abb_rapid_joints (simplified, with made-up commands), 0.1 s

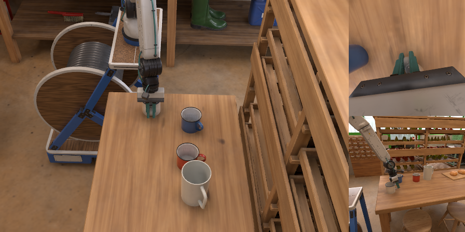R joints 80 28 124 -11 11 19, 320 -564 806, 1 -29 -96, -100 -3 0, 13. Camera 394 -1707 2012, 2 69 -73, 100 1 3
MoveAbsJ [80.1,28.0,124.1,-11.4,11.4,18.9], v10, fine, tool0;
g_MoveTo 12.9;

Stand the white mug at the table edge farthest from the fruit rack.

MoveAbsJ [80.3,26.6,124.1,-9.8,12.7,17.0], v80, fine, tool0;
g_MoveTo 0.0;
